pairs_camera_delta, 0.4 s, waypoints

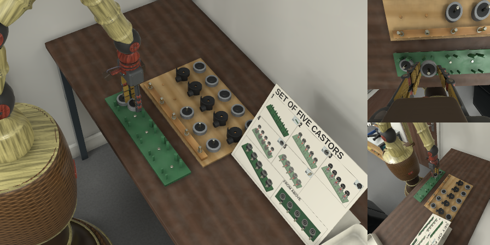R -170 -72 1882, 1 64 77, 52 66 -55, 48. Base. Camera 1491, -1 -64 -77

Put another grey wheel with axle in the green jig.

position x=-3 y=+10 z=+9 rotation rx=-0.1 ry=+0.0 rz=+0.0 grip=-9 | base forward=+0 left=+0 turn_left=+0.0
